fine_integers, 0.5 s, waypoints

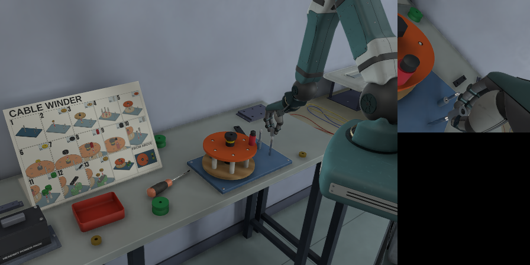R 393 -255 125, -4 -10 -99, 86 -51 2, 8, tips 15 35 124, 25 60 125, 6 57 125. Base. Camera 41 937 787, 42 -76 -49, -86 -50 3
39305,-25528,12452,26656,15156,-1295,820,1533,3518,12412,2462,6016,12503,559,5660,12508,0,0,0

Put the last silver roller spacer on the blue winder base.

39273,-25494,11443,26809,15161,-1317,0,1671,5142,11860,2199,5174,12260,538,4980,12187,4,0,-5
